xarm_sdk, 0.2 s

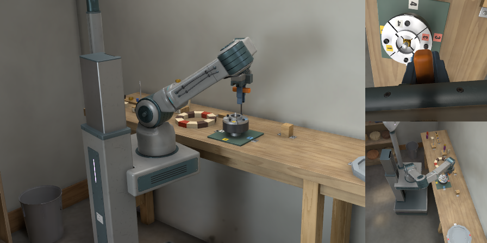R 460 -43 147, -1 1 -100, 91 40 -1, 17. Base. Camera -892 -1448 720, 57 76 -32, 79 -61 -4
arm.set_servo_cartesian([460.5, -43.5, 147.0, -179.6, -0.5, 113.8])
arm.set_gripper_position(134)
base.move(0.0, 0.0, 0.0)

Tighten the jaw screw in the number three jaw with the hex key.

arm.set_servo_cartesian([461.4, -43.8, 144.9, -179.6, -0.5, 85.8])
arm.set_gripper_position(0)
